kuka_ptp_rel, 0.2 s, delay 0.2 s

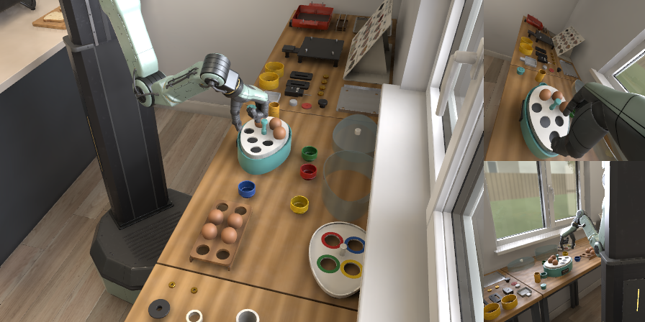R joints -14 12 114 40 -112 -59, 458 227 171, -1 1 -100, -5 100 1, 32, tips 20 21 149, 20 92 150, 8 53 89, -13 48 80. Torso joints 728. Base. Camera 1420 -423 957, -65 42 -63, 55 83 -1

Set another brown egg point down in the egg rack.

PTP_REL {A1 5.61, A2 2.66, A3 -5.50, A4 -0.03, A5 0.05, A6 -4.40}
GRIP(32.5)
